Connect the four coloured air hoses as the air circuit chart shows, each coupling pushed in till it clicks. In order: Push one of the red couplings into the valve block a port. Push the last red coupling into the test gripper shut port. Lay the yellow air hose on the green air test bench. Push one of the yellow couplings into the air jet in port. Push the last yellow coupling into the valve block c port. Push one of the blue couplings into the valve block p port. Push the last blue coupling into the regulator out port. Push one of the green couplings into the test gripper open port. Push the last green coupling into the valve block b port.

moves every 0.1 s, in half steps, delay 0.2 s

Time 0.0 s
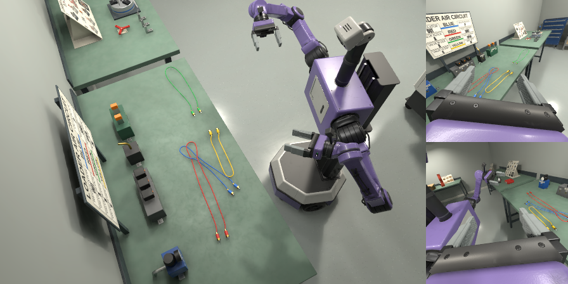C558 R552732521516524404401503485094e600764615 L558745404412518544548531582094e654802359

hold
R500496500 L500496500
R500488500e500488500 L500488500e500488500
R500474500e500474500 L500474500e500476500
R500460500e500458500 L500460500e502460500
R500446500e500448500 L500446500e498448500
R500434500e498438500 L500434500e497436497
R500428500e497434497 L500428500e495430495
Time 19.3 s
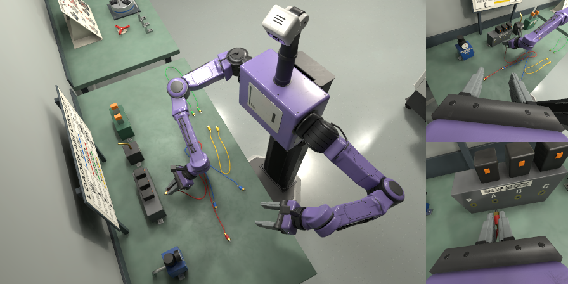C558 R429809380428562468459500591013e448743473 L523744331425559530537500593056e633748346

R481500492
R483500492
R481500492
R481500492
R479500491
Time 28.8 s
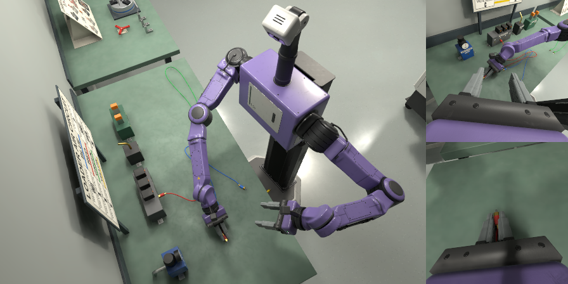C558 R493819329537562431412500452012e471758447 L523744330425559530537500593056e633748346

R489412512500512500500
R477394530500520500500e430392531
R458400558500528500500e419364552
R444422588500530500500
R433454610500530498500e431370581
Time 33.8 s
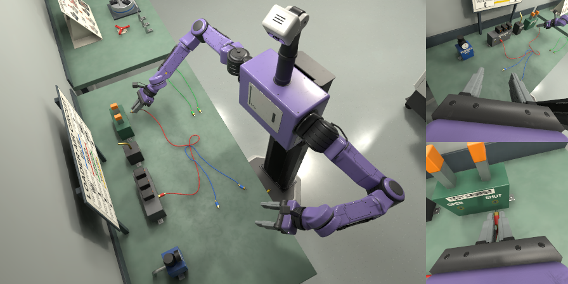C558 R375809499429563468459500591012e474734559 L523744331425559530537500593056e633747346

R481500492
R483500492
R483500492
R481500492
R479498491
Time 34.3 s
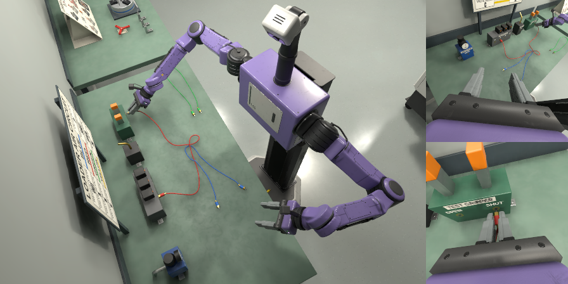C558 R370810497429563468459500591012e470734556 L523744331425559530537500593056e633747346

R478498489
R476498489
R472498488
hold
hold
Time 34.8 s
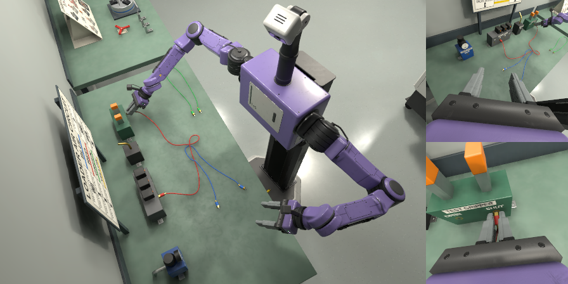C558 R368810496429563469460500591012e468734554 L523744331425559530537500593056e633747346

R489498495
R497498497 L495502497
R502498500
R506498501
R508498502 L498500500
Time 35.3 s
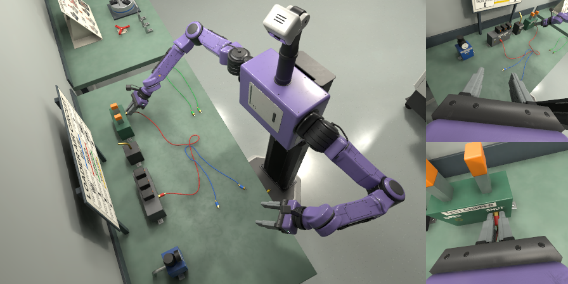C558 R368810496429564469460500592012e467734554 L523744331425559530537500593056e633747346

L500500500
hold
R506500501
L502500500
hold
R504500501
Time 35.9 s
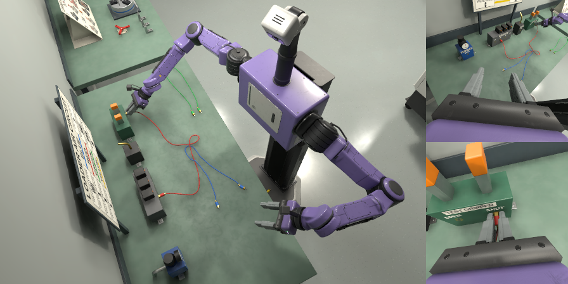C558 R368810496429562469460500591012e468734554 L523744331425559530537500593056e634747346

R498500500
R497500497500500500515
R495500497500500500514
R497500497 L500500500
hold
R504490501
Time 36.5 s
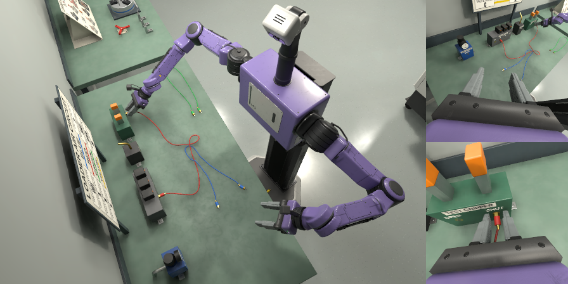C558 R368809496428562468460500591027e468734554 L523744331425559530537500593056e633747346

R511472505
R523448507500498500500
R536424506500496500500
R547412500500486500504
R557406490500474500500
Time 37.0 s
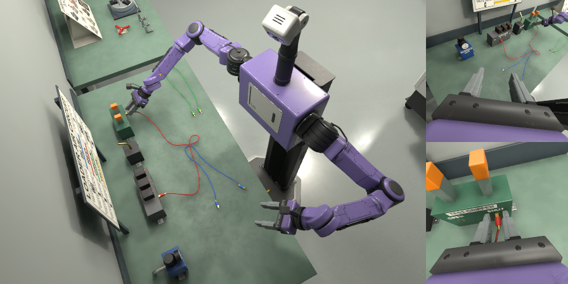C558 R369806496429562468459500591026e470734556 L523744331425559530537500593056e633747346

R566408480498462500505
R572410471498454500500
R576414462498448502509
R579418456498448502500e547494521
R582422455498446502504
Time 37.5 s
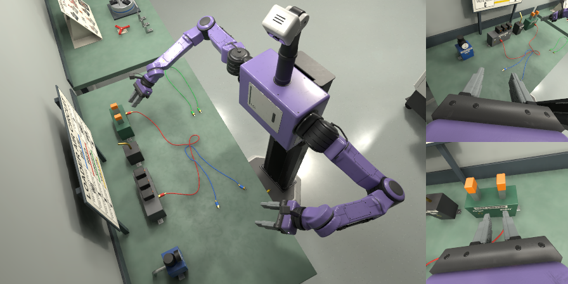C558 R379789495435563457445500584029e483734564 L523744331425559530537500593056e633747346

R584424453496448501500
R586424454496448499504
R588424454496448499500
R588424456498448500504
R588424456498448502500
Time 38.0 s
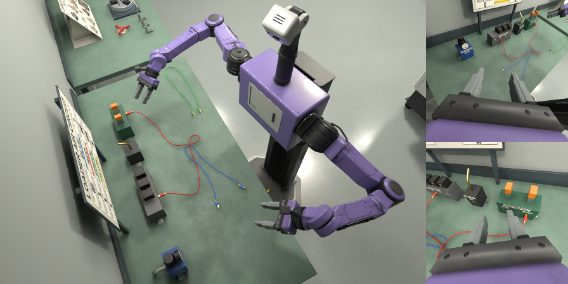C558 R395774487452561437421500561043e491734567 L523744331425559530537500593056e634747346

R588426456498448502503
R588426456498448500500
R587426458498448500504
R587426460498450500500
R578432464498454500500
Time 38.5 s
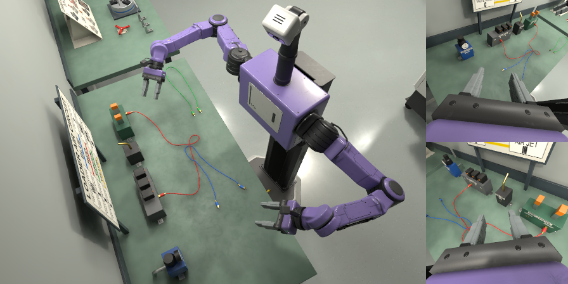C558 R412760478475560424405500531050e494735568 L523744331425559530537500593056e634747346

R566442470498460500500e482490496
R548460478498470500500
R529476488
R513490495500492500505
hold
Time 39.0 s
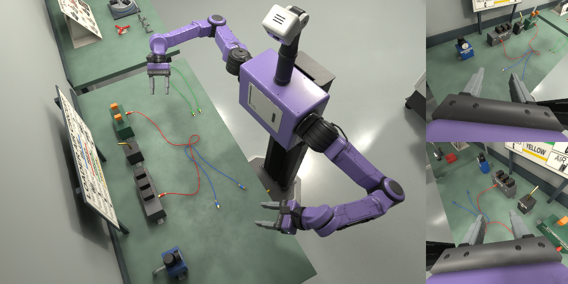C558 R426747472498559420400500502054e491735567 L523744331425559530537500593056e634747346

hold
R500500500500500498497
hold
hold
hold
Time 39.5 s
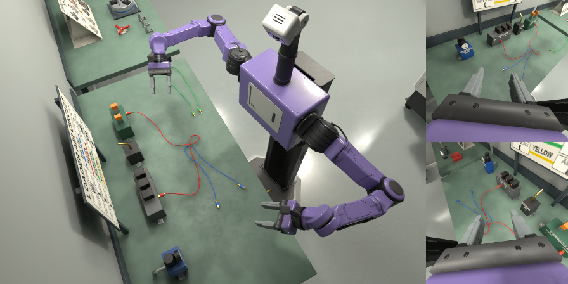C558 R428746471501559420400500499058e491734567 L523744331425559530537500593056e634747346

B498500500
B491500500
B480500500
B469500500
B459500500
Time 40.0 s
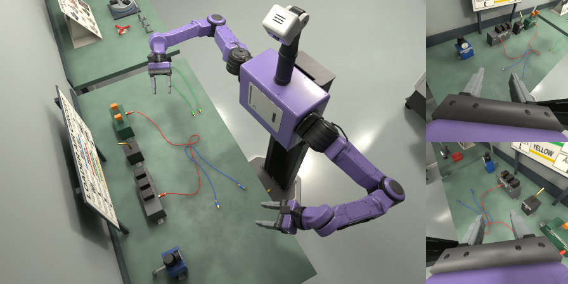C558 R429746472501560420400501499056e491734568 L524745331425559530537500593056e634747347

B450500499
B442500499
B436500499
B431500499
B427500499
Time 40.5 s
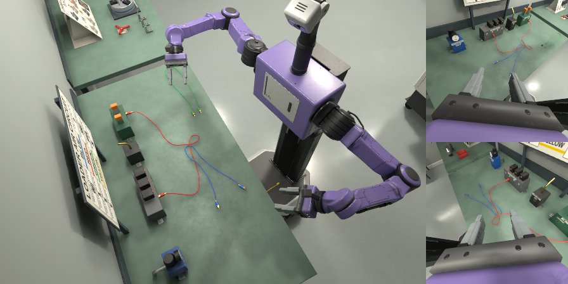C558 R449746485501559420400501499056e509734579 L543744345425559530537500593056e651747358

B425500499
R502498500 B425500499
B427500499
B430500499
B435500500
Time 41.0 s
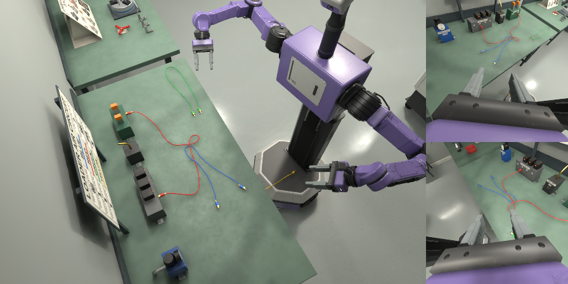C558 R479746507501559420400501500056e538734600 L573744366425559530537500593056e681747378

B441500500
B449500500
B459500499
B469500499
B480500500
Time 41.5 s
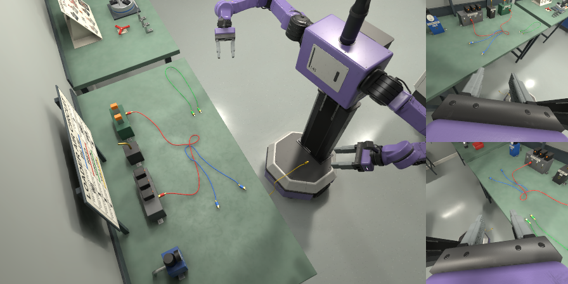C558 R504746524500559419400500500056e564734617 L598744383425559530537500593056e706747396

B490500500
hold
hold
hold
hold
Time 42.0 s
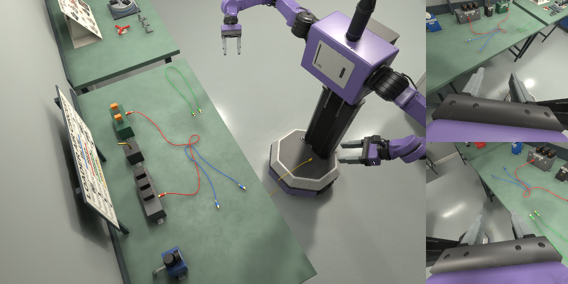C558 R509746527500559420400501500056e572734623 L603744386425559530537500593056e714747401

hold
hold
hold
hold
hold
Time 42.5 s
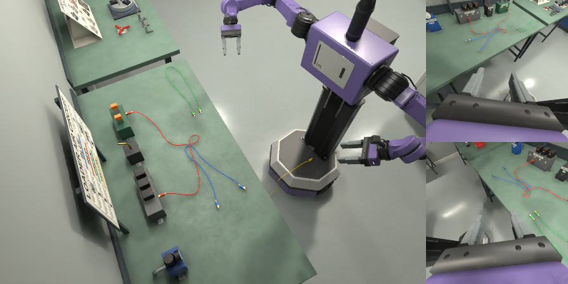C558 R509746527501559420400501500056e572734623 L603744386425559530537500593056e714747401

R500504500 L500504500
R502512500e500512500 L502512500e500512500
R500522500e500522500 L500522500e500522500
R500532500e500534500 L500532500e500534500
R500538500e500542500 L500538500e498540500
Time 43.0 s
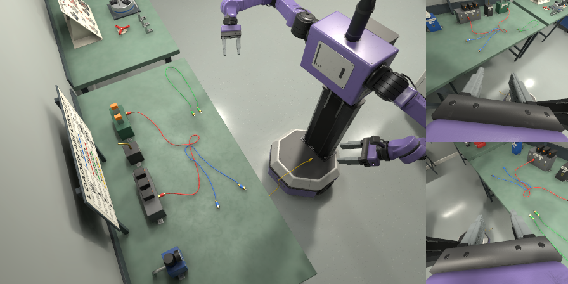C558 R509747527501559420400501500056e572734623 L603745386425559530537500593056e714748401

R500546500e500546500 L500546500e500546500
R500556500e500552500 L500556500e500554500
R500564500e502558500 L500564500e502560502
R500566500e502558500 L500566500e502560502
R500564500e502558500 L500564500e502560502
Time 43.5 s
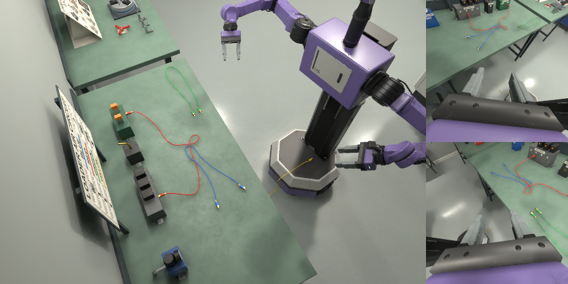C558 R509755527501559420400501500056e572742623 L603754386425559530537500593056e714755401

R500562500e502558500 L500562500e502558502
R500556500e500554500 L500556500e500554500
R500554500e500554500 L500554500e500554500
R500552500e500554500 L500552500e500554500
R500552500e500554500 L500552500e500552500
